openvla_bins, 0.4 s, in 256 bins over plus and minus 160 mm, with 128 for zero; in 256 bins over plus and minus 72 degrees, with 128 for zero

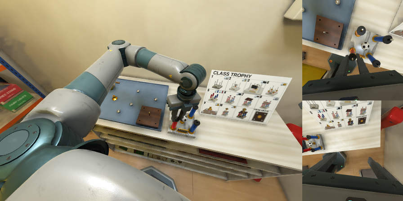R 549 39 297, 0 66 75, 88 35 -31, 128. L 134 93 527, 0 66 75, 97 -17 15, 30. Head 28 49. Camera 605, 0 -66 -75

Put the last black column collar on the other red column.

128 128 128 128 128 128 255 128 128 129 128 128 128 84 128 128
